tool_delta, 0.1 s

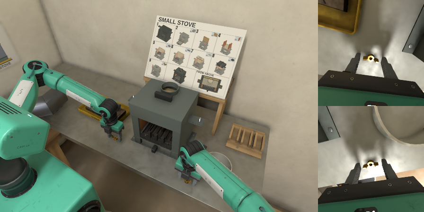R 120 821 425, 0 100 0, 86 0 -51, 56. L -238 822 664, -1 100 0, 90 1 -43, 56. Camera 1581, 0 67 74, 100 1 0

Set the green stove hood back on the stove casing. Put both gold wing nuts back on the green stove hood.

R500500500500500500460 L500500500500500500460
